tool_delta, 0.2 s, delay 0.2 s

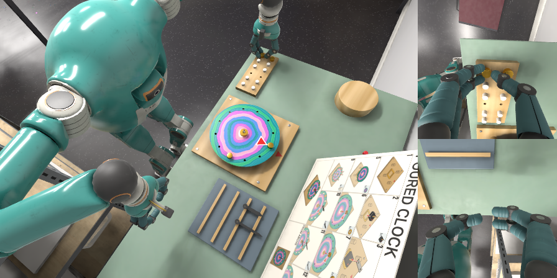R -193 623 111, 1 100 0, -46 1 -89, 15, tips 0 -16 129, 12 15 130, -12 16 130. L 134 713 678, -1 100 0, 84 0 -54, 10, tips 0 15 146, 12 -12 147, -12 -12 147. Base. Camera 1594, -9 90 42, 100 10 0

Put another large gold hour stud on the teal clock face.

R500500500500500500501t500500500i500500500m500500500 L500500501500500500490t500491496i500506497m500506497
